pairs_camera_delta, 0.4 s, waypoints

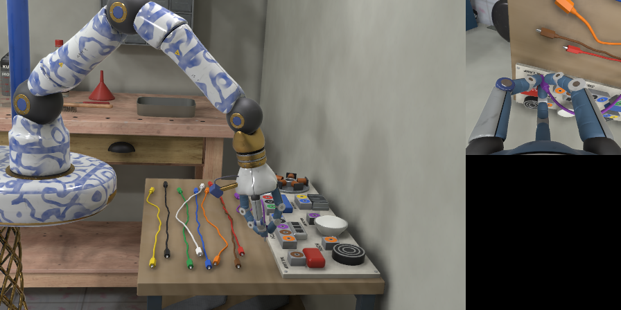R 67 159 1224, 17 94 28, 15 -31 94, 7, tips 0 -12 144, 10 5 145, -11 5 145. Base. Camera 562, 6 -96 -27

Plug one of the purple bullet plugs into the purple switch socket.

position x=+12 y=-17 z=+28 rotation rx=+10.9 ry=+14.1 rz=+0.6 grip=+1 thumb thumb_x=+0 thumb_y=+15 thumb_z=-9 index index_x=-23 index_y=-12 index_z=-16 middle middle_x=+23 middle_y=-12 middle_z=-16 | base forward=+0 left=+0 turn_left=+0.0
